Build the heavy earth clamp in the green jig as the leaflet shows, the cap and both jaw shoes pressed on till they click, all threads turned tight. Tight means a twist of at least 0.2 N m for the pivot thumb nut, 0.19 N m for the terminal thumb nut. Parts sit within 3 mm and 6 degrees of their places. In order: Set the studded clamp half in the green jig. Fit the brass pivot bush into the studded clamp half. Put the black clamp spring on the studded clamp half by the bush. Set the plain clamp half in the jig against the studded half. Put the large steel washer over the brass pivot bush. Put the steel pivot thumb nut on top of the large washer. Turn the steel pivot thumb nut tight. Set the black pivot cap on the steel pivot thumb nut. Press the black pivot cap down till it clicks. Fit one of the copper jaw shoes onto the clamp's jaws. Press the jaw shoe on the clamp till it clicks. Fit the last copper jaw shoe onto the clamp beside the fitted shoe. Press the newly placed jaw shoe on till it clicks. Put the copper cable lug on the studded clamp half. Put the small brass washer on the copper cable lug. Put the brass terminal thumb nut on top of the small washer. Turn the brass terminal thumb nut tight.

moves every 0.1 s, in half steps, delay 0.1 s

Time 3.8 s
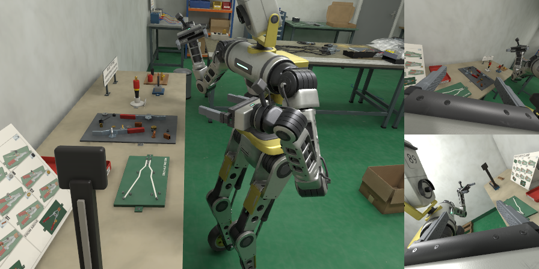C528 R491557553515507401409541489110e505621610 L517572432422507562562498578110e594627425

L499500502 B507500541
B505500529
B502500516
R502500504 L499500502
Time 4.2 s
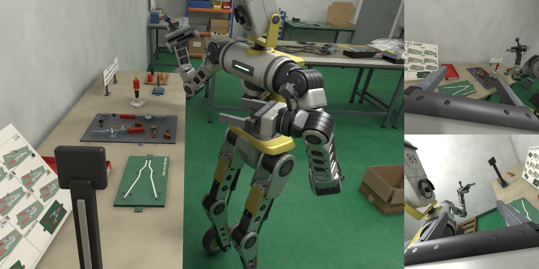C528 R486557544526507404411541479110e495621603 L524572426416507554554498584110e601627427

hold
hold
hold
hold
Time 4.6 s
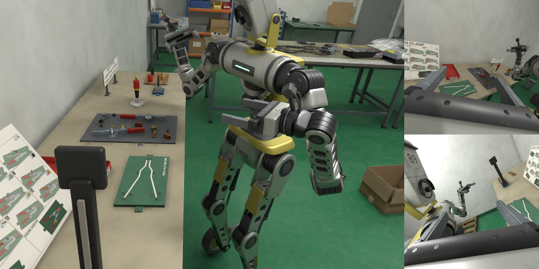C528 R486557544526507404411541479110e495621603 L525572426415507553553498585110e602627427

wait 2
R498500499
R496500495500498503500
R494500491501498506500
R492502487500498507500
R490502483500496510500
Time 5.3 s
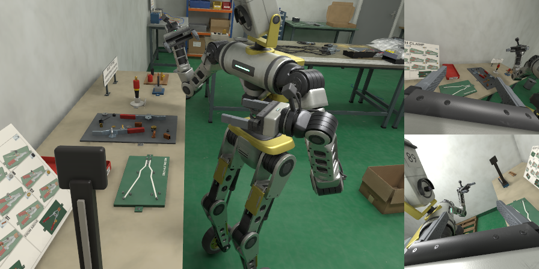C528 R485557542527508404410538478110e493620603 L525572426415507553553498585110e602627427

R488502479500496513500
R486504475502496514500e476492492
R486506472501494516500
R484506468501494518500
